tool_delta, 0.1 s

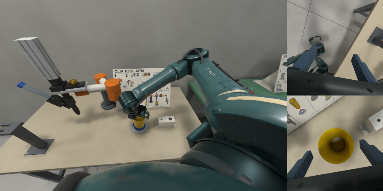R -33 438 340, 12 91 40, 96 0 -28, 106. L -494 273 -31, 0 100 1, -25 0 97, 78. Base. Head -34 41. Camera 568, 0 65 76, 100 0 0

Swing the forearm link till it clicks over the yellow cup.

R499499466499499501500 L500500500 E500500
